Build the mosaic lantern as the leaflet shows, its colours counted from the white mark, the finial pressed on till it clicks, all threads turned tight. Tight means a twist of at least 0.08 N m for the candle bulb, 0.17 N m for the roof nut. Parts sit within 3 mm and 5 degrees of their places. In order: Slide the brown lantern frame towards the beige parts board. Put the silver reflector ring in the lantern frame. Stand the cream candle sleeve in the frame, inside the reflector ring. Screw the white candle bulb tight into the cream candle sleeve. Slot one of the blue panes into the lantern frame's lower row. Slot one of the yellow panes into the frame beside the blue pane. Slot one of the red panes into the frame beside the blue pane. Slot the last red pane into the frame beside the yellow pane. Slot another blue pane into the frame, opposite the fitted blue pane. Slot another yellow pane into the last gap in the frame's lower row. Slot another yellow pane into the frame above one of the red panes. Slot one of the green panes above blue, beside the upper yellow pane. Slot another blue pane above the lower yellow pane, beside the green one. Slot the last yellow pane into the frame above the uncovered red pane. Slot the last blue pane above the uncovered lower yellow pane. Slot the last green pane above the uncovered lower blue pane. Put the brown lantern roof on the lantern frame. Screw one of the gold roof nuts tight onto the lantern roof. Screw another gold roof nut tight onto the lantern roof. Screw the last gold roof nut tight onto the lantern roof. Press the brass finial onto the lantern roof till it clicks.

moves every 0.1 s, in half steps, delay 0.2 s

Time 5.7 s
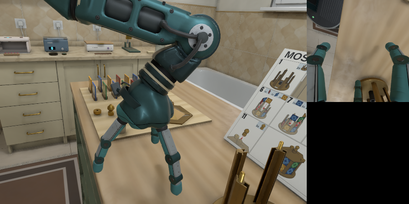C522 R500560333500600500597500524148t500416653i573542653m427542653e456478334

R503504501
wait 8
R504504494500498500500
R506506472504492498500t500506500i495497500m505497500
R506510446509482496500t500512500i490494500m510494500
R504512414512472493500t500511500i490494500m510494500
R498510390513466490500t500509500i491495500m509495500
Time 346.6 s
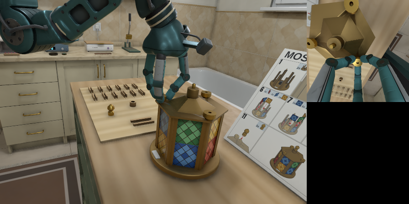C522 R508536363501600500403501474017t500484651i514508652m483510652e433509372

R498502505t500499500i501500500m499500500
Rt500499500
Rt500499500i501500500m498501500
Rt500498499i501500499m498501499
Rt500496500i503502499m496502500
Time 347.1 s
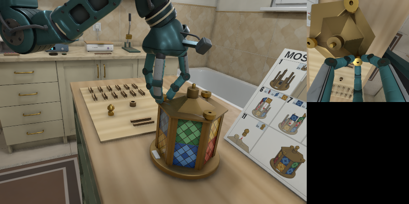C522 R508536363501600500403501475022t500482652i517510653m482510653e433509372

R500504500t500494500i504502499m497502500
Ri504502500m498501500
R501502497t500496501
Rt500496502
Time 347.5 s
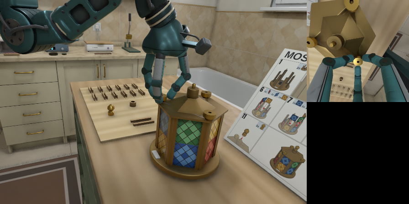C522 R508536363500600500403501475030t500478651i520512652m479512653e433509372

Rt500496502i500500501
R502502499
Rt500496502
Rt500496502
hold
Rt500496501
R502504499498494501500t500495501
R502502499498462501500
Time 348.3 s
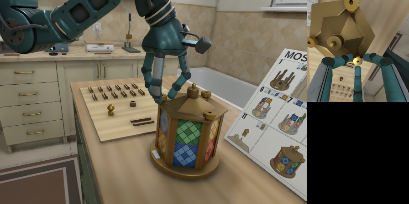C522 R508536363501600500403501475031t500477652i521512653m479512652e433509372

R502502499501426502500
R502502499501406502500t500498501
R502502499500402500500t500502499
R501502497502402499500t500503499
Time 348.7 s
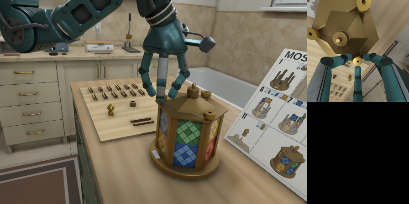C522 R508536363500600500417500444034t500472653i521512653m479512652e437507369

R500502500502410499500t500503499
R500500500502442499500t500502500
hold
hold
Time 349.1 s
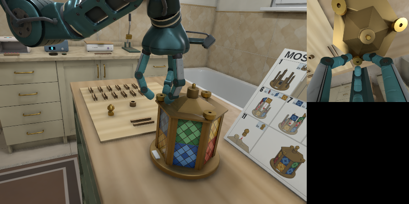C522 R508536363500600500469500405033t500475652i521512653m479512652e444503366

R500502500500500500500
hold
hold
R500506500498502501500t500503500i497498500m502499500
R500508500t500505500i495497500m504498500
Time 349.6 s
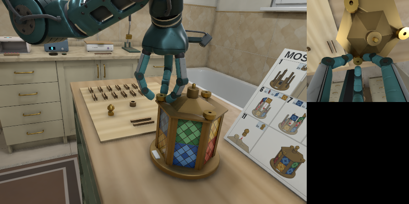C522 R508536363501600501473501404032t500476653i521512653m479512652e444503365

R500508500500504500500t500505500
Rt500505500i495497500m504498500
R500502500500504500500t500505500i495497500m504498500
R500502500t500500499i499499499m504498500
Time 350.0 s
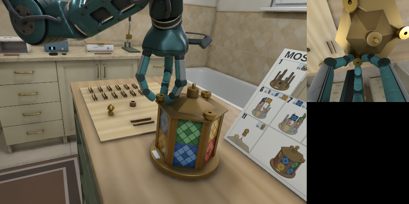C522 R508537363500600500471500404023t500480653i517510653m482510652e444503366

R500504500500502500500t500502499i497498499m501499500
R500504500500504500500t500512495i485491492m513493493
R500502500500516500500t500520491i476486485m522487486
R500502500500526500500t500520490i475486484m523487485
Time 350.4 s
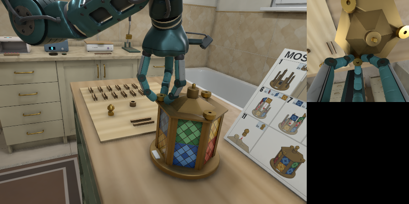C522 R508537363500600500469500405020t500482653i515509653m484509653e443503366

R498502501500532500500t500520489i475485483m524486484
R498502501500534500500t500522488i472484480m527484481
R498502501500534500500t500525485i470483477m530483477
R498502501500534500500t500526484i469482476m531482476
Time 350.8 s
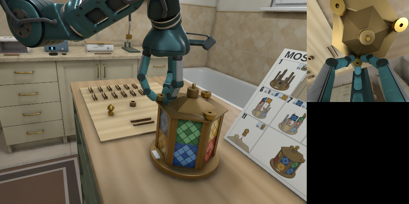C522 R508537363500600500451500413017t500483652i514508652m484509652e441505367

R501502502500534500500m530483478
R501502502500534500500m529483478
R503502503500522500500
hold
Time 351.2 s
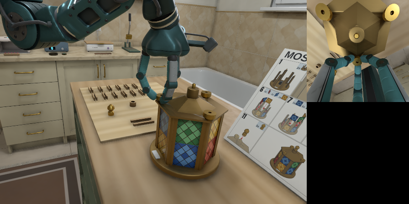C522 R507537363500600500432500427017t500482653i514508652m486508651e438506368

hold
hold
R501502497500508500500
R501502497500512500500
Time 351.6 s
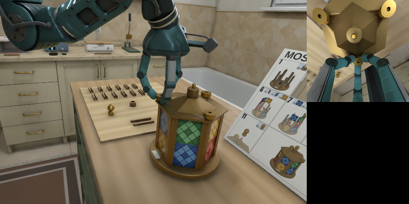C522 R508537363500600500429500429017t500483652i515509652m486508651e437507368

R501502497499510498500
hold
R501502497500502500500
hold
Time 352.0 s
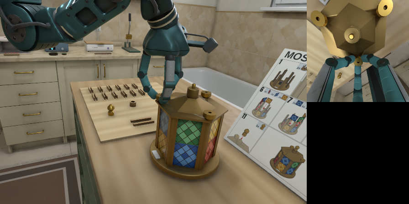C522 R508537363501600500426500433017t500484652i515509653m486508651e436507369

Rt500519490i474484483m522487486
R501500497t500507497i491494496m508495496
Rt500499500i500500501m499500500
R501498497t500499500i501500500
Rt500498499i501501499m499501499
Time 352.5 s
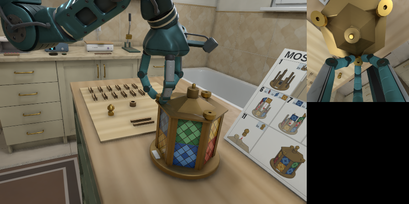C522 R508537363500600500426500433018t500483652i516509653m485508652e437507369

Rt500498499i502501499m499500499
Rt500496499i505503499m497502499
Rt500495500i504502500m496502500
Rt500497501m496503501
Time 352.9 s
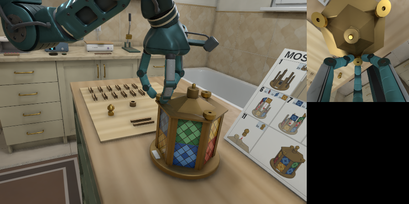C522 R508536363500600500425500434024t500480652i518510653m483510651e437507369

R500502500500494500500m498501501
R500502500500468500500
R501502502500440500500
R502502499500422500500
